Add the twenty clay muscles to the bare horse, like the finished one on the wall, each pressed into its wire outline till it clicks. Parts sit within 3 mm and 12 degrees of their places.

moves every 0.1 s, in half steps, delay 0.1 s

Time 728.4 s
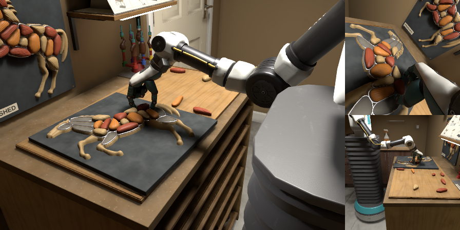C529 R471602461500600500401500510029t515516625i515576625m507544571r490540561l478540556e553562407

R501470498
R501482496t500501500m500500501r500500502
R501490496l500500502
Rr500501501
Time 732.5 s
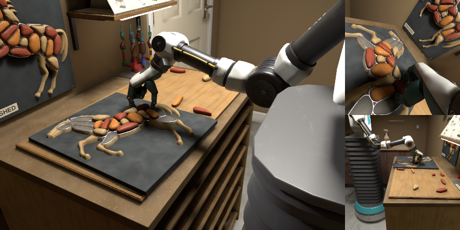C529 R471603461500600500400500509028t515517625i515577625m507543574r490540566l479540560e553562407

hold
hold
Rt501506500i500495500
hold
Rt500505500i499495500
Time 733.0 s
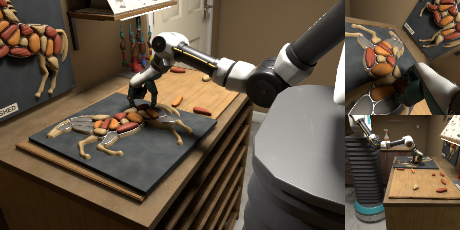C529 R471603461500600500400500509024t515520625i515574625m507543574r490540566l479540560e553562407

Rt500502499i500498499
Rt500507499i500494499m500500499r500500499l500500499
Rt501511498i502490498m500500497r500500497l500500497
Rt501511498i502489498
R501492498t500512498i501488498m500500497r500500497l501500497
R501488498m500500497r500500497
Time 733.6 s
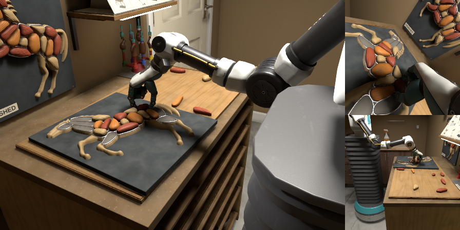C529 R471603461500600500400500509021t515522624i516572625m507543571r490540563l479540557e553562407

R501482498m500500497l501500498
R501476498m500500497r500500497l500500498
R501460498t500513497i502487497m500500497l500500498
R501456496t500506499i501495499m500500497r499501498l500500498
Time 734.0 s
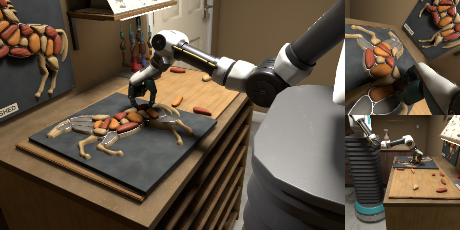C529 R471601461500600500400500510014t515527624i515567625m507543568r491540560l479540555e553561407

R501464498t500492502i499507502m500500504r500500504l500499503
R501482496t500490502r500500504
hold
Rm500500502r500500502l500500502
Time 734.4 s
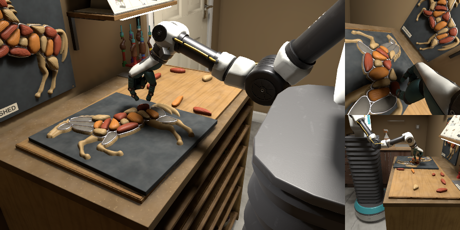C529 R471595461500600500400500509014t515527624i515568625m507543569r491540562l479539556e553561408

Ri500501500m500500502r500500502l500500502
R504494500500502500500t500498500i500503500
R514492508500506500500t500498500m499500502r500500502l500500502
R531490520500512500500m499500502
